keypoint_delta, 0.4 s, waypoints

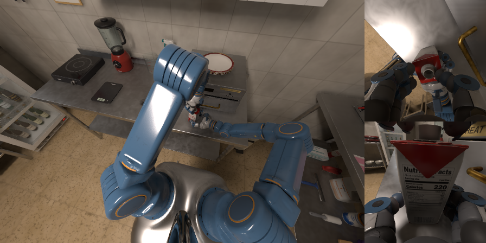R 87 687 453, -81 21 55, 56 0 83, 50, tips 0 -38 116, 16 35 117, -15 35 117. L 74 581 455, -5 100 -5, 75 7 66, 32, tips 0 28 116, 15 -26 117, -15 -27 117. Camera 729, 0 85 52, 100 0 0

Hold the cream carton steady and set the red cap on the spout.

R500500500508501512491501488t500509498i500493498m500493498 L493484501505501503496501495t500504500i500495500m500496500
